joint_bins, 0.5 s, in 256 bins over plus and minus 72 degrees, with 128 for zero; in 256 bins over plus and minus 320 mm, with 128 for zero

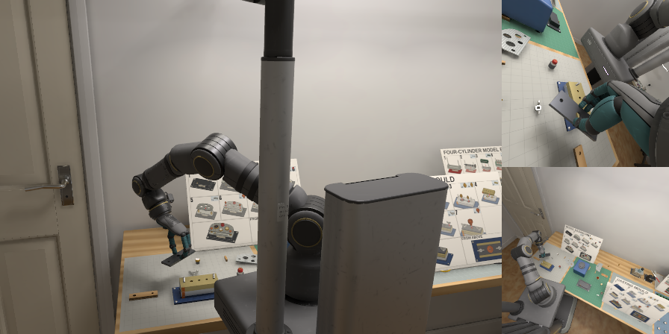R joints -49 54 -26 72 18 97 173, 393 212 921, -1 -1 -100, -87 -49 1, 20, tips 12 23 104, 18 54 104, 3 57 105. Torso joints 589. Base. Camera -630 468 1472, 87 -41 -27, -42 -91 1

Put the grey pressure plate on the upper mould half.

83 149 57 177 199 139 124 18 128 128 128 128 128 128 128 128 128 128 128 128 128
